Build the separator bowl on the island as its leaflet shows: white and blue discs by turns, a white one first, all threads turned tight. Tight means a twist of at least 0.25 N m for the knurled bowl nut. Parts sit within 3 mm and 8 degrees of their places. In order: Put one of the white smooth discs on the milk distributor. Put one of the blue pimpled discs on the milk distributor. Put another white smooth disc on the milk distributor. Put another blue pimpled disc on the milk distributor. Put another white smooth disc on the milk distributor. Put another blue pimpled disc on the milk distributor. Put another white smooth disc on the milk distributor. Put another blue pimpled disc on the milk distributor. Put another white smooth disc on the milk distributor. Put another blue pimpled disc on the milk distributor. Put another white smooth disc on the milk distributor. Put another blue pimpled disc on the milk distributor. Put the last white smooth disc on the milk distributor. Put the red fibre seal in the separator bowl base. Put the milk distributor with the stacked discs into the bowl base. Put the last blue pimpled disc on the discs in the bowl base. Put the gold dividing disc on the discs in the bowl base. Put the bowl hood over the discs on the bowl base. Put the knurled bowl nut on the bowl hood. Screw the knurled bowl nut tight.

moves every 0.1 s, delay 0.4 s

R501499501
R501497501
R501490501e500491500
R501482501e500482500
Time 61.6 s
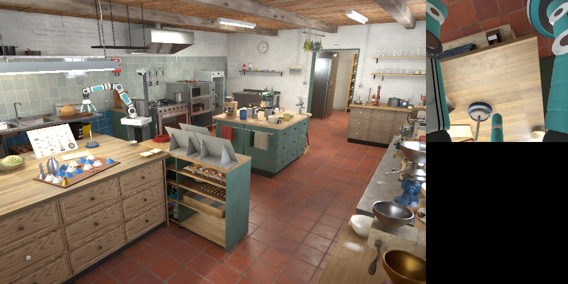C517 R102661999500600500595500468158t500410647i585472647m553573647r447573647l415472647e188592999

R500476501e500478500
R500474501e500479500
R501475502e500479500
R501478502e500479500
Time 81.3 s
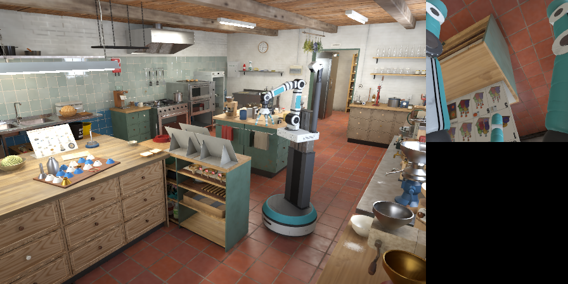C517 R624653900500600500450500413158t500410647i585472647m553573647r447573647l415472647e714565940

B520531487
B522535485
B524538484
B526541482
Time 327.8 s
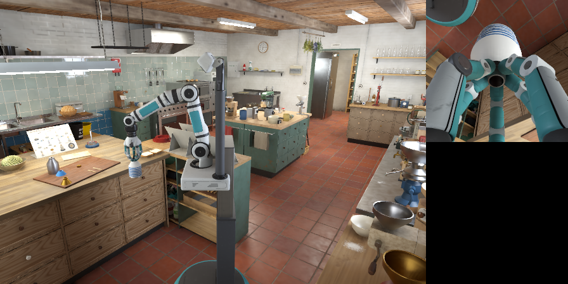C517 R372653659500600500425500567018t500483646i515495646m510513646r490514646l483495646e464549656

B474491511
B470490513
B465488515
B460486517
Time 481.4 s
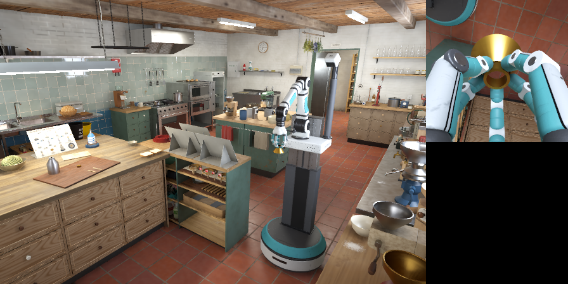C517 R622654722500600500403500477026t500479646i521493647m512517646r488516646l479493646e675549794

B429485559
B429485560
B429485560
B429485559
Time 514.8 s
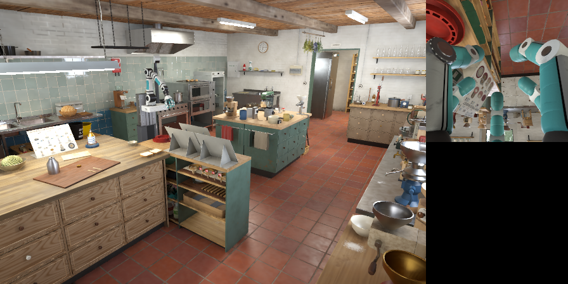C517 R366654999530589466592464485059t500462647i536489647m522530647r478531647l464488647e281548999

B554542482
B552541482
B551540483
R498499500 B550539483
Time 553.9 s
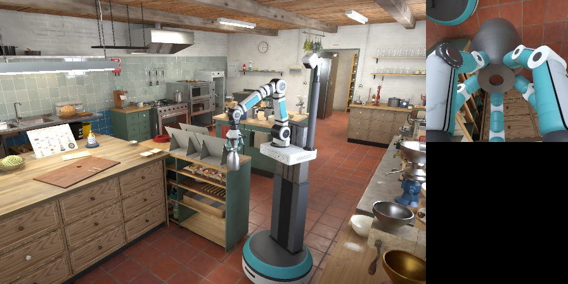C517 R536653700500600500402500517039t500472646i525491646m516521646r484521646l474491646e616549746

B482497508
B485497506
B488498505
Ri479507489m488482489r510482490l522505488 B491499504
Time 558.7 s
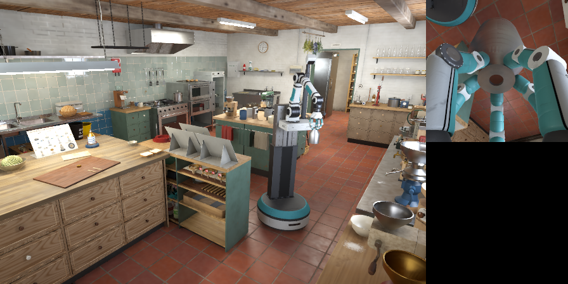C517 R732654850500600500451500413039t500472646i525491646m516521646r484521646l474491646e713549941

B497499503
hold
hold
hold
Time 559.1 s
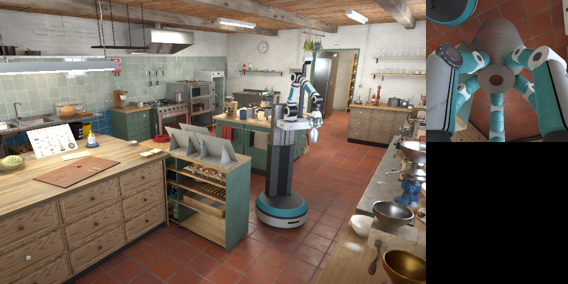C517 R734653860500600500456500410039t500472646i525491646m516521646r484521646l474491646e711549950

hold
hold
B499499500
B496498500
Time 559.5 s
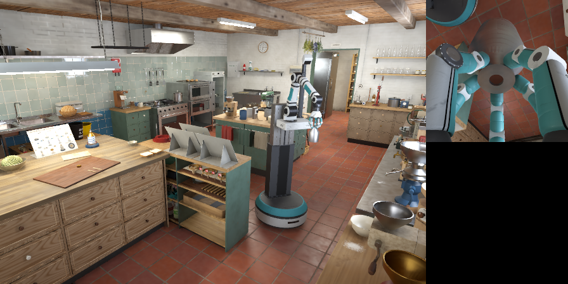C517 R734654860500600500456500410039t500472646i525491646m516521646r484521646l474491646e711549951

B493496501
B490494501
B488492501
B485490502
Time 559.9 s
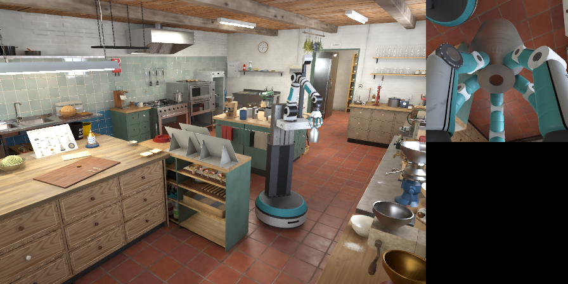C517 R734654861500600500456500410039t500472646i525491646m516521646r484521646l474491646e711549951

B482489502
B479488502
B477486502
B474483503
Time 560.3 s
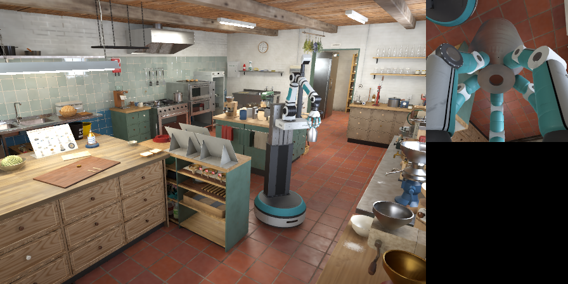C517 R731654864500600500456500410039t500472646i525491646m516521646r484521646l474491646e708549954

B471482503
B469481503
B467479504
B464477504
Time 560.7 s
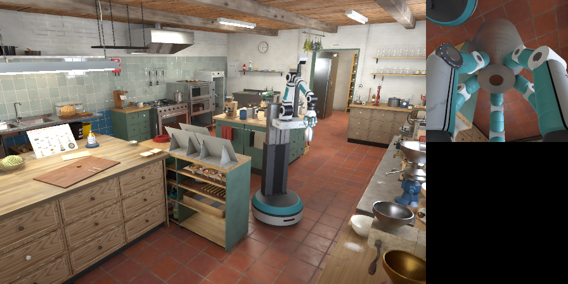C517 R725654872500600500457500410039t500472646i525491646m516521646r484521646l474491646e700549962

B462476504
B460475504
B457474505
B455472505
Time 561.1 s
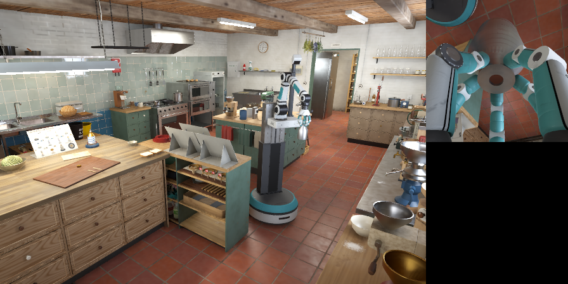C517 R714654883500600500458500409039t500472646i525491646m516521646r484521646l474491646e689549973

B453471505
B451470505
B450468505
B448467505
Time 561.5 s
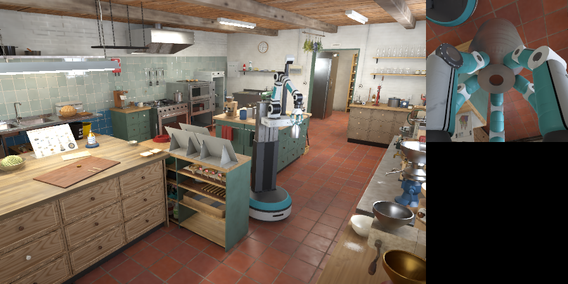C517 R700654898500600500459500409039t500472646i525491646m516521646r484521646l474491646e673549987

B447466506
B445466506
Ri479506489l522507488 B444465506
B442464506
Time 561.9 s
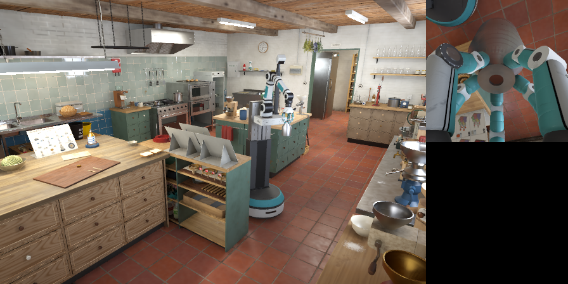C517 R683654915500600500461500408039t500472646i525491646m516521646r484521646l474491646e655549999

B441463506
B440463506
B440462507
B439461507
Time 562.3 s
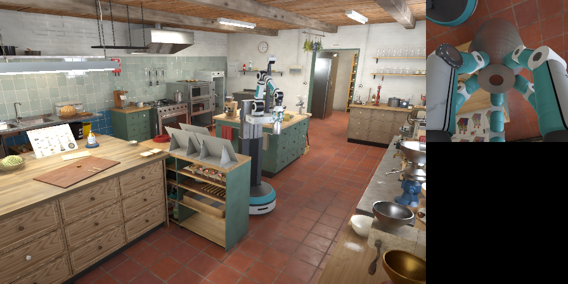C517 R663654935500600500462500407039t500472646i525491646m516521646r484522646l474491646e634549999

B438461506
B438461506
B438461507
B437461507
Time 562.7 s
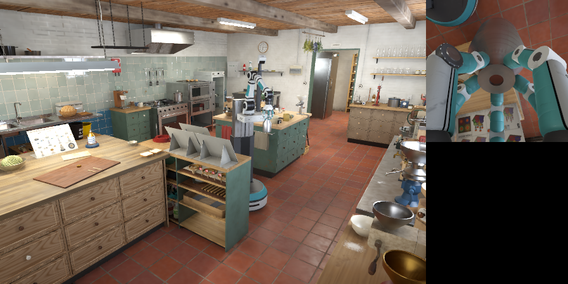C517 R641654955500600500464500407039t500472646i525491646m516521646r484522646l474491646e610549999

B437461507
B437460507
B437460506
B437461506
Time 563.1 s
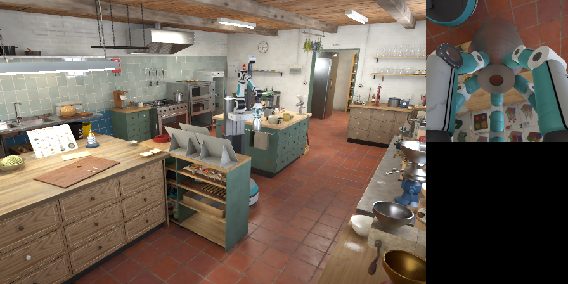C517 R617654977500600500466500406039t500472646i525491646m516521646r484522646l474491646e585549999

B438461507
B439461507
B439462506
Rr510482491l522505488 B440463506
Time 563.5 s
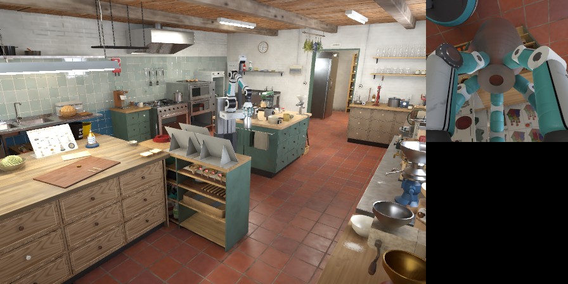C517 R593654998500600500468500405039t500472646i525491646m516521646r484522646l474491646e559549999

B441463506
B442463506
B443464506
B445465506
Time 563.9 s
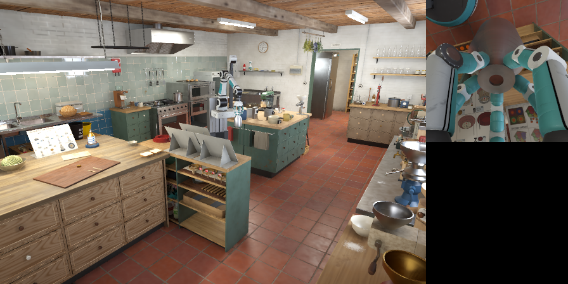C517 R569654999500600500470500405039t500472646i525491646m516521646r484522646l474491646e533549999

B446466506
B447467506
B449469505
B451470505
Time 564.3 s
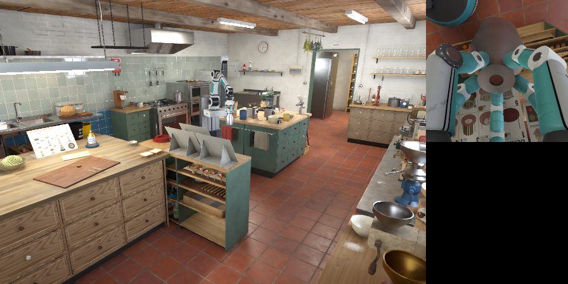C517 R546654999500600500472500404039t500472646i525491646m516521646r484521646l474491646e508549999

B452470505
B454471505
B457473505
B459474504
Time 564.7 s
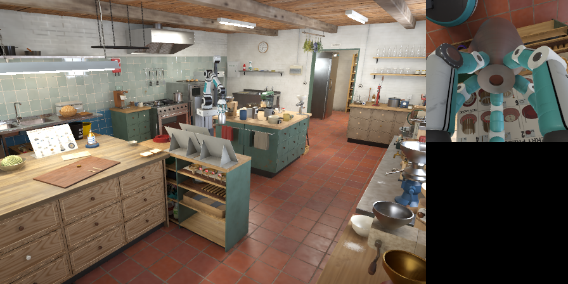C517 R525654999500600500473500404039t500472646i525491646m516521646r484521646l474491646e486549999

B461475504
B463477504
B465479504
B468480503
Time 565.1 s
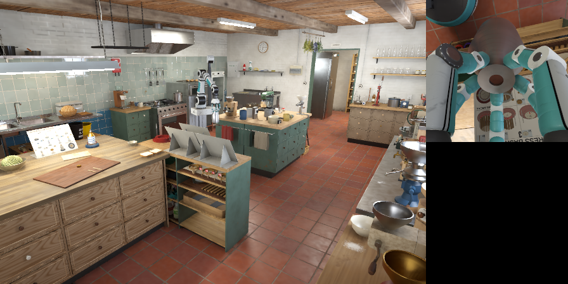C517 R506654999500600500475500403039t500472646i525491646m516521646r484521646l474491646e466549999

B470481503
B473483503
B476485503
B478487502
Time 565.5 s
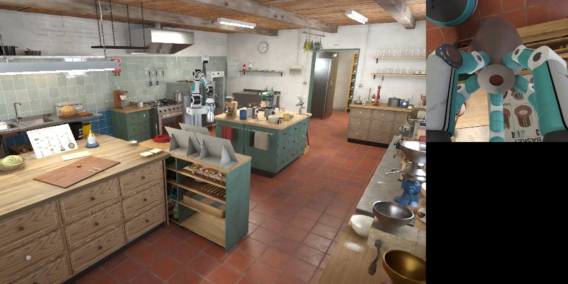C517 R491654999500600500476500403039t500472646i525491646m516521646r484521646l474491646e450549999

B481488502
B484490502
B486491502
B489493501
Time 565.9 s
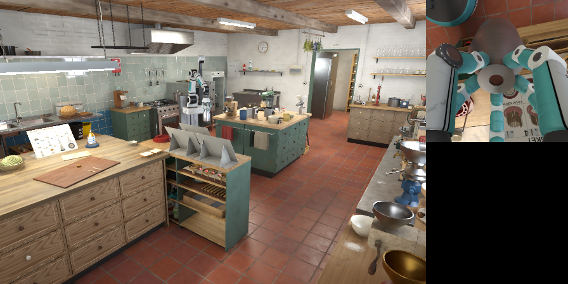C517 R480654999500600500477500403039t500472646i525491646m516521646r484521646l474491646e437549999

B492495500
B495497500
hold
B499499501
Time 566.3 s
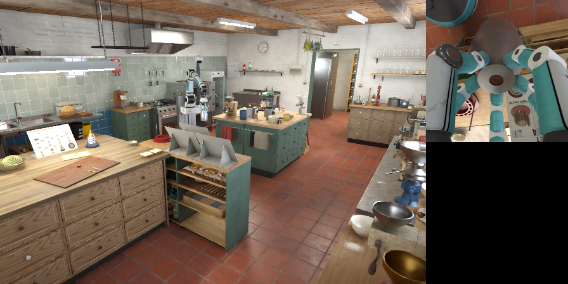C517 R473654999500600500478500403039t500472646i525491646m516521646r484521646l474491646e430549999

B497498501
B495496502
B492494503
B490492503
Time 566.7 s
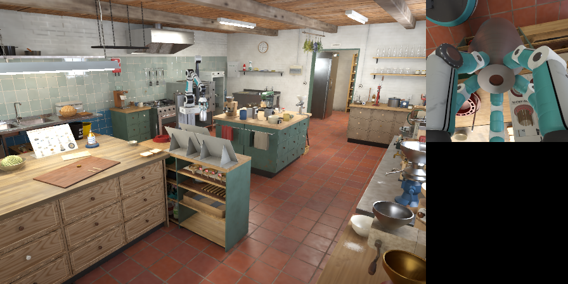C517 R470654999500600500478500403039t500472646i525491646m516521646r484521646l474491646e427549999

B488490504
B485488505
B483486506
B481484507
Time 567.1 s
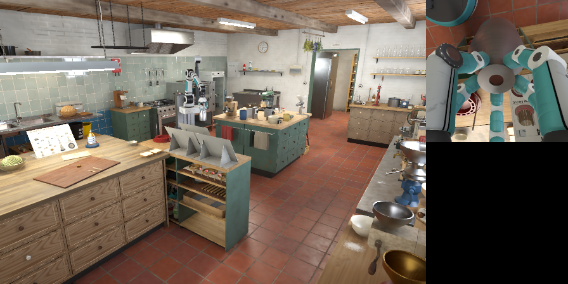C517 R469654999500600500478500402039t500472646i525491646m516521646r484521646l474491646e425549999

B479482507
B477481508
B475479509
B472477509
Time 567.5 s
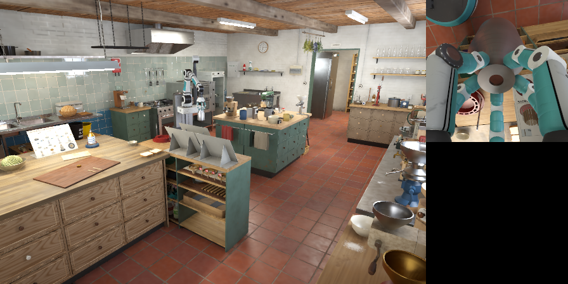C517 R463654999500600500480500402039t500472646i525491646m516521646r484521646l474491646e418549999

B470476510
B469474511
B467473512
B465471512
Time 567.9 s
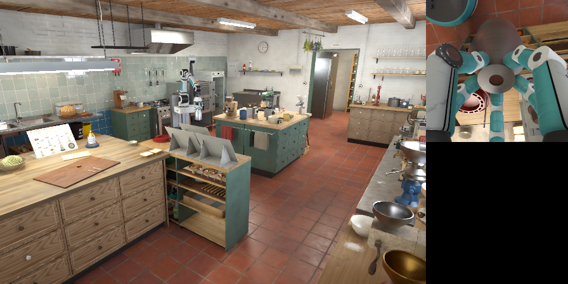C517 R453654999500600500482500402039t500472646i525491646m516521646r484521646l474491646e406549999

B463469513
B462468513
B460467514
B459465515
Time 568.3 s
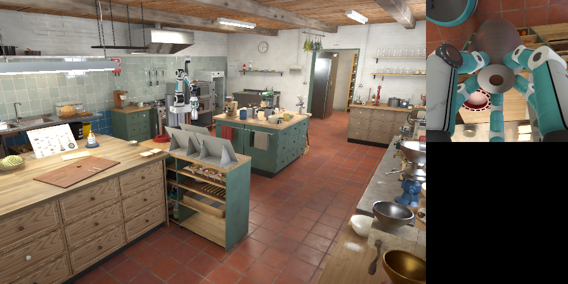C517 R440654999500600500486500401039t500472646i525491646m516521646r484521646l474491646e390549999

B457464515
B456463515
B454462516
B453461516
